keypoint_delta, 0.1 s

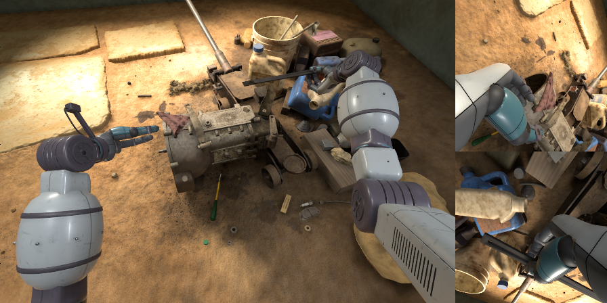R 350 563 814, -33 14 93, -5 98 -17, 0, tips 21 51 152, 29 70 153, 7 71 155. L -248 540 467, 77 31 57, 57 -73 -38, 52, tips 22 -22 153, 30 -95 155, 6 -94 154. Camera 929, 0 81 59, 100 0 0

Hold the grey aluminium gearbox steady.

R515491505479508491481508490t508527488i499489495m500482490 L502509502496524499494515491t500499500i500500500m500500500
